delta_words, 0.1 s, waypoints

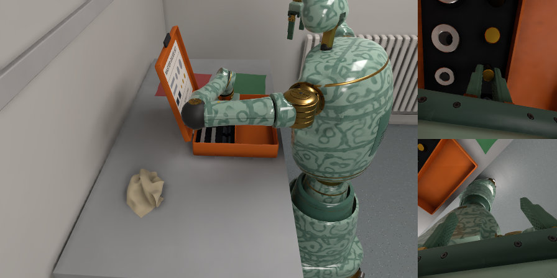R 340 495 1305, 0 100 0, 56 0 83, 110. L 53 796 1151, 4 97 25, 99 0 -17, 17. Base. Camera 861, -2 62 78, 100 2 0

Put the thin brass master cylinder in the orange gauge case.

R right 0 L right 1 down 4 close 17 B500500500
